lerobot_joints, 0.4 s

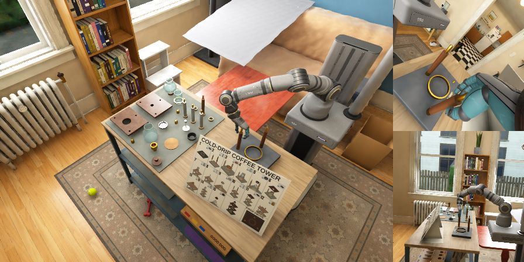R joints 16 56 -35 69 -127 -95 33, 455 -200 153, 0 0 -100, 0 100 0, 31, tips 12 18 105, 17 61 106, 3 61 105. Torso joints 587. Base. Camera 1162 181 1063, -47 -46 -75, -70 72 -1
{"j1.pos": 16.5, "j2.pos": 56.0, "j3.pos": -34.7, "j4.pos": 69.1, "j5.pos": -126.9, "j6.pos": -94.7, "j7.pos": 33.0, "grip.pos": 38, "thumb_x.pos": 12.4, "thumb_y.pos": 17.5, "thumb_z.pos": 104.6, "index_x.pos": 17.4, "index_y.pos": 61.3, "index_z.pos": 105.7, "middle_x.pos": 2.9, "middle_y.pos": 61.0, "middle_z.pos": 105.1, "t1.pos": 586.7, "forward.pos": 0.0, "left.pos": 0.0, "turn_left.pos": 0.0}

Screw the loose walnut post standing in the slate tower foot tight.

{"j1.pos": 16.5, "j2.pos": 56.1, "j3.pos": -34.6, "j4.pos": 68.9, "j5.pos": -127.1, "j6.pos": -94.9, "j7.pos": 32.8, "grip.pos": 33, "thumb_x.pos": 12.4, "thumb_y.pos": 21.5, "thumb_z.pos": 104.6, "index_x.pos": 17.4, "index_y.pos": 57.3, "index_z.pos": 105.7, "middle_x.pos": 3.9, "middle_y.pos": 58.0, "middle_z.pos": 105.1, "t1.pos": 586.7, "forward.pos": 0.0, "left.pos": 0.0, "turn_left.pos": 0.0}
